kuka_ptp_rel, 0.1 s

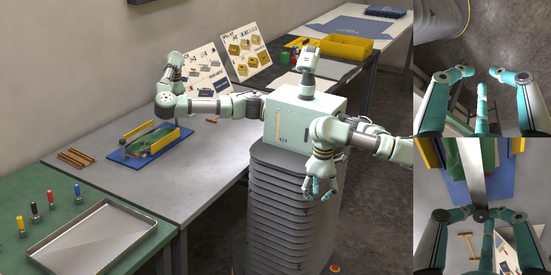R joints 92 43 66 111 24 142 96, 63 -617 925, 0 1 -100, -61 -79 0, 22, tips 0 -21 146, 12 14 145, -3 17 142. L joints 112 48 -87 116 -112 126 117, 404 220 971, 0 0 -100, 0 100 0, 31, tips 0 23 147, 20 -12 147, -21 -12 146. Torso joints 218. Base. Camera 1580 599 1822, -73 -50 -48, -57 82 0

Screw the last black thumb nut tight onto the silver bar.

R: PTP_REL {A1 -0.03, A2 -0.05, A3 0.03, A4 -0.03, A5 0.02, A6 -0.01, A7 0.10}
R: GRIP(7.5)
R: SET_thumb({thumb_x -1.0, thumb_y -0.5, thumb_z 0.2})
R: SET_index({index_x -2.6, index_y -11.2, index_z -6.2})
R: SET_middle({middle_x 5.7, middle_y 14.1, middle_z 4.5})
L: PTP_REL {A1 -0.02, A2 -0.05, A3 -0.03, A4 -0.08, A5 -0.02, A6 -0.01, A7 -0.04}
L: GRIP(31.6)
